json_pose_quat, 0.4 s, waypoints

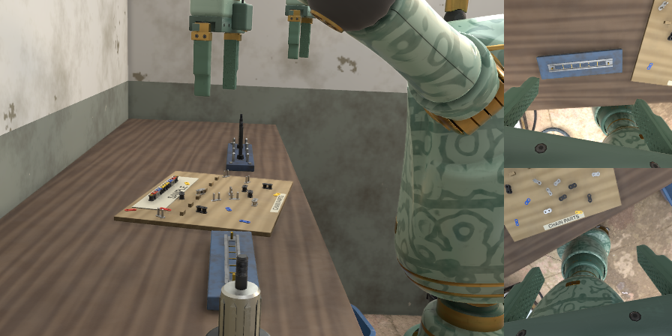R 394 -118 1172, 0 0 -100, 0 -100 0, 110. L 431 306 1132, 0 0 -100, 0 -100 0, 110. Camera 165 1078 1205, 25 -94 -23, -96 -27 5
{"right": {"position": [0.394, -0.118, 1.172], "rotation": [0.000, -1.000, 0.000, 0.000], "gripper": 0.110}, "left": {"position": [0.431, 0.306, 1.132], "rotation": [0.000, 1.000, 0.001, 0.000], "gripper": 0.110}}

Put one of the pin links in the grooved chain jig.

{"right": {"position": [0.392, -0.128, 1.171]}, "left": {"position": [0.438, 0.294, 1.132]}}
